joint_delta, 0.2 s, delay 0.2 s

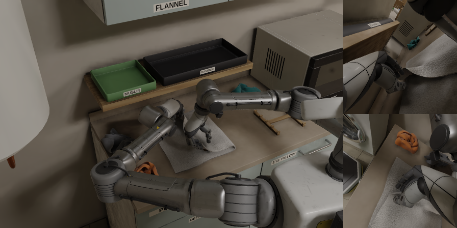R joints 84 10 -66 85 82 -85 -4, 561 169 65, 2 -43 -90, -4 90 -43, 23, tips 15 31 135, 25 70 136, 6 71 135, -11 71 131. L joints 49 64 -55 104 64 -21 -2, 748 234 63, 47 -20 -86, -51 73 -45, 21, tips 15 -32 135, 25 -69 136, 7 -69 135, -11 -70 132. Torso joints 662. Base. Camera -419 521 996, 78 -18 -61, -23 -97 -1

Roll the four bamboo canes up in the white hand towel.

R489552545536529534456505t499496500i499503500m500503500r500503500 L464585531600460455616506t499504500i500496500m500496500r500497500
